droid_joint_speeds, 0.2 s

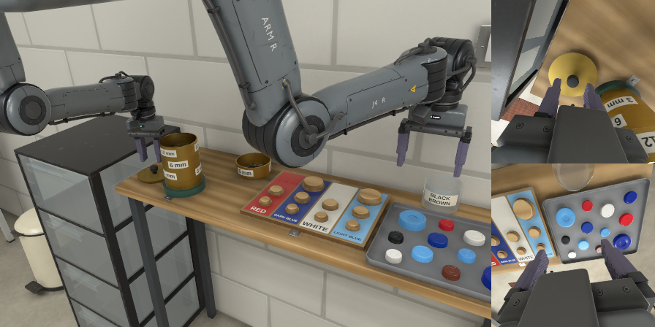R joints 11 4 26 88 -6 -100 -20, 462 -436 173, 0 0 -100, 0 -100 0, 94. L joints -4 -1 8 90 6 -85 6, 400 297 65, 1 0 -100, 34 -94 0, 42. Torso joints 652. Base. Camera -305 -511 541, 74 50 -45, 53 -84 -6

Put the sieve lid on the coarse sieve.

[0.00, 0.00, 0.00, 0.00, 0.00, 0.00, 0.00, 0.00, 0.06, -0.02, 0.03, -0.33, -0.02, 0.27, -0.01, 0.55, 0.000, 0.000, 0.000, 0.00]
